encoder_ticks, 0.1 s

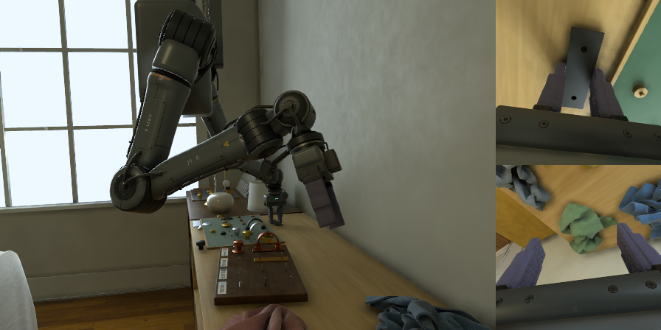R joints -24 5 30 139 0 -99 0, 284 -480 288, 21 -39 -90, 42 86 -27, 94. L joints 17 15 49 54 14 -76 36, 363 625 18, 0 0 -100, -98 -17 0, 33. Torso joints 562. Base. Camera 87 -1114 448, 9 99 -9, 100 -9 -3
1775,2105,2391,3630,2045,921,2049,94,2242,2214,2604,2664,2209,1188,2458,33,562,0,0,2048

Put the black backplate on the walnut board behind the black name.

1776,2105,2391,3630,2045,921,2048,94,2213,2191,2580,2775,2234,1110,2456,24,563,0,0,2048
